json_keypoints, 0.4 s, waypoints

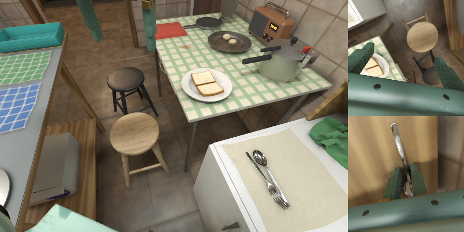R 364 -844 247, 16 -25 -95, 57 -76 30, 18. L 457 221 392, 0 0 -100, 0 100 0, 110. Base. Head 19 52. Camera 191 25 545, 59 20 -79, 32 -95 0
{"right": {"points": [345.0, -813.9, 362.0, 352.9, -829.8, 241.8, 374.9, -859.0, 253.2]}, "left": {"points": [457.5, 220.7, 511.9, 457.4, 285.6, 391.8, 457.5, 155.6, 392.0]}, "base": [0.0, 0.0, 0.000], "head": [0.324, 0.905]}

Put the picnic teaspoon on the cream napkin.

{"right": {"points": [344.9, -815.9, 360.0, 355.7, -833.4, 240.7, 373.9, -857.3, 250.0]}, "left": {"points": [458.0, 219.5, 511.7, 457.9, 284.5, 391.7, 458.1, 154.5, 391.7]}, "base": [0.1, -0.1, 0.001]}
